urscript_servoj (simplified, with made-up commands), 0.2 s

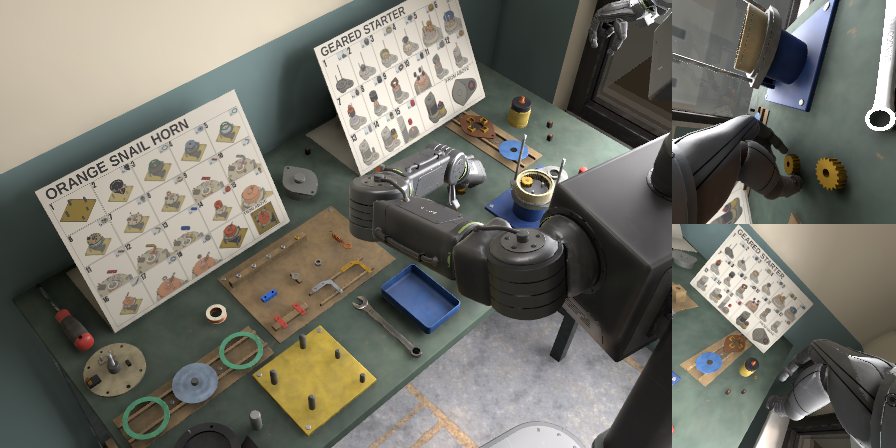R joints 113 79 -110 99 91 -55 5, 533 -400 272, 0 0 -100, 97 26 0, 13, tips 13 21 105, 13 57 106, 6 36 63, -8 34 55, -18 33 50. L joints 70 13 -104 74 79 -24 -45, 539 -86 13, 43 -6 -90, 15 99 0, 20, tips 12 -16 104, 13 -62 105, 6 -36 62, -8 -34 55, -18 -33 50. Torso joints 771. Base. Camera -325 705 1164, 59 -32 -74, -49 -87 -1
right: servoj([1.9750, 1.3702, -1.9174, 1.7240, 1.5961, -0.9602, 0.0955])
right: rq_move(213)
right: set_thumb([0.013, 0.021, 0.105])
right: set_index([0.013, 0.057, 0.106])
right: set_middle([0.006, 0.036, 0.063])
right: set_ring([-0.008, 0.034, 0.055])
right: set_little([-0.018, 0.033, 0.050])
left: servoj([1.2132, 0.2314, -1.8097, 1.2915, 1.3715, -0.4109, -0.7772])
left: rq_move(190)
left: set_thumb([0.012, -0.016, 0.104])
left: set_index([0.013, -0.062, 0.105])
left: set_middle([0.006, -0.036, 0.062])
left: set_ring([-0.008, -0.034, 0.055])
left: set_little([-0.018, -0.033, 0.050])
set_torso([0.771])
set_base([0.000, 0.000, 0.0000])

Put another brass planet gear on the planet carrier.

left: servoj([1.2127, 0.2309, -1.8116, 1.2882, 1.3748, -0.4079, -0.7817])
left: set_thumb([0.013, -0.018, 0.104])
left: set_index([0.013, -0.061, 0.105])
set_base([0.000, 0.000, -0.0001])
